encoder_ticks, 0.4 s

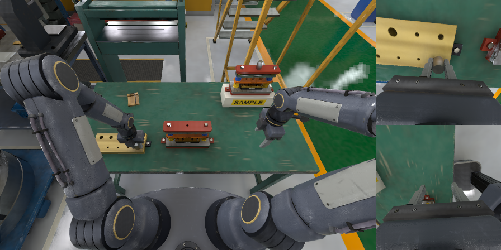R joints 26 11 17 118 -29 52 -81, 363 -299 202, 0 1 -100, -100 0 0, 67. L joints -1 42 -16 116 -24 22 12, 400 258 40, 0 0 -100, 0 -100 0, 27. Torso joints 585. Base. Head 0 56. Camera 44 0 766, 56 0 -83, 0 -100 0
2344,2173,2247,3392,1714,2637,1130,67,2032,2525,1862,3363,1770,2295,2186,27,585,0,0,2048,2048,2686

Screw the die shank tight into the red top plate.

2343,2173,2246,3391,1712,2638,1131,67,2025,2500,1864,3368,1772,2316,2184,1,585,0,0,2048,2048,2686
